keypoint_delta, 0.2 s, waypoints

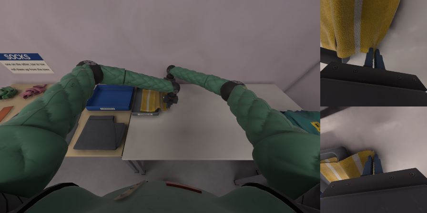R 71 697 825, -14 99 0, 99 14 0, 5. L 68 696 592, -14 99 0, 99 14 0, 6. Base. Head 0 49. Camera 725, 0 76 65, 100 0 0

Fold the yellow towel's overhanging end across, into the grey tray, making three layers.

R500480497497500502506500503 L499480498508501502499501502 B500500500 E500499
